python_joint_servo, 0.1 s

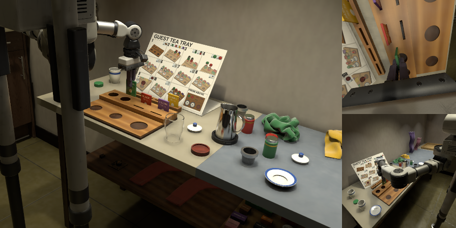R joints -76 93 96 106 89 83 59, 692 193 111, 0 0 -100, -100 -1 -1, 5. Torso joints 681. Base. Camera -326 -719 611, 75 51 -42, 59 -80 7
arm.servo_j([-1.320, 1.620, 1.677, 1.846, 1.559, 1.454, 1.036])
arm.gripper.move(0.005)
torso.move(0.681)
base.move(0.000, 0.000, 0.000)

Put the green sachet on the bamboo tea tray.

arm.servo_j([-1.304, 1.612, 1.687, 1.980, 1.579, 1.452, 0.890])
arm.gripper.move(0.000)
torso.move(0.684)
